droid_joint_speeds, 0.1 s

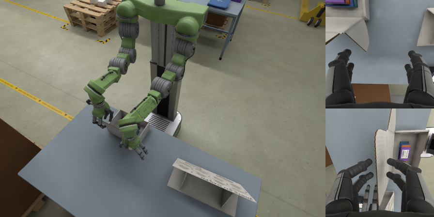R joints -17 36 57 23 55 -143 -107, 639 -39 1101, 9 0 -100, -100 1 -9, 33, tips 19 -24 146, 18 25 146, -18 24 146, -18 -24 146. L joints -2 45 41 18 45 -127 -44, 686 175 1035, 3 0 -100, 2 100 0, 126, tips 19 74 147, 18 -74 147, -18 -74 147, -18 74 146. Torso joints 762. Base. Camera 974 479 1959, -54 -25 -80, -45 89 2

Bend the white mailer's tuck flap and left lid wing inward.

[0.00, 0.00, 0.00, 0.00, 0.00, 0.00, 0.00, 0.81, 0.000, 0.000, 0.000, 0.000, 0.000, 0.000, 0.000, 0.000, 0.000, 0.000, 0.000, 0.000, 0.00, 0.00, 0.00, 0.00, 0.00, 0.00, 0.00, 0.00, 0.000, 0.000, 0.000, 0.000, 0.000, 0.000, 0.000, 0.000, 0.000, 0.000, 0.000, 0.000, 0.000, 0.000, 0.000, 0.00]
